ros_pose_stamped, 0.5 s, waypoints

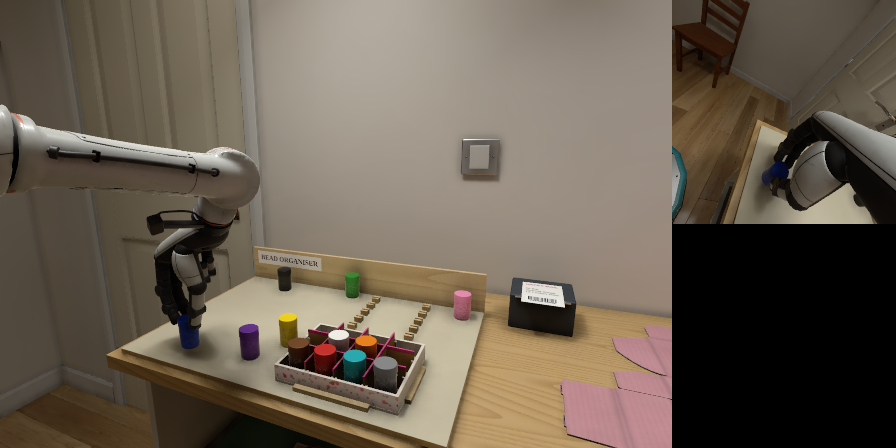R 477 78 90, 0 0 -100, 26 96 0, 25, tips 21 41 176, 34 87 178, 8 88 178, -14 58 83, -30 58 75. Base. Camera -26 -471 410, 88 42 -22, 43 -90 -2
pose: {position: {x: 0.4769, y: 0.0783, z: 0.0898}, orientation: {x: 0.133, y: 0.991, z: 0.000, w: 0.002}}
gripper: {position: 0.0247}
thumb: {thumb_x: 0.0213, thumb_y: 0.0414, thumb_z: 0.1762}
index: {index_x: 0.0337, index_y: 0.0871, index_z: 0.1778}
middle: {middle_x: 0.0084, middle_y: 0.0879, middle_z: 0.1776}
ring: {ring_x: -0.0136, ring_y: 0.0581, ring_z: 0.0834}
little: {little_x: -0.0303, little_y: 0.0579, little_z: 0.0755}
base: {forward: 0.0000, left: 0.0000, turn_left: 0.000}

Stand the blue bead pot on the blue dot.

pose: {position: {x: 0.5033, y: -0.0094, z: 0.1481}, orientation: {x: 0.231, y: 0.973, z: 0.001, w: 0.002}}
gripper: {position: 0.0101}
thumb: {thumb_x: 0.0244, thumb_y: 0.0748, thumb_z: 0.1646}
index: {index_x: 0.0307, index_y: 0.0697, index_z: 0.1719}
middle: {middle_x: 0.0078, middle_y: 0.0714, middle_z: 0.1707}
ring: {ring_x: -0.0143, ring_y: 0.0608, ring_z: 0.0798}
little: {little_x: -0.0303, little_y: 0.0590, little_z: 0.0720}
